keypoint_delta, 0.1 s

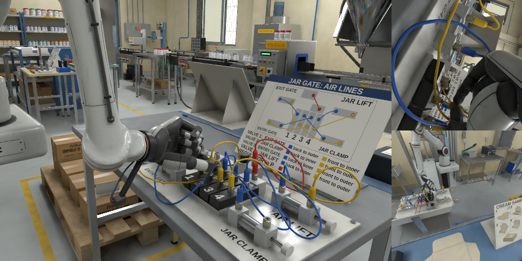R 48 300 713, 93 33 17, -17 -2 99, 0, tips 22 52 156, 26 78 158, 9 64 89, -14 62 79, -31 60 72. Base. Camera 390, 1 29 96, 100 -2 0

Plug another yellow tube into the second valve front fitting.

R500503500t503514493i503486491m500500500r500500500l500501500 B500500500
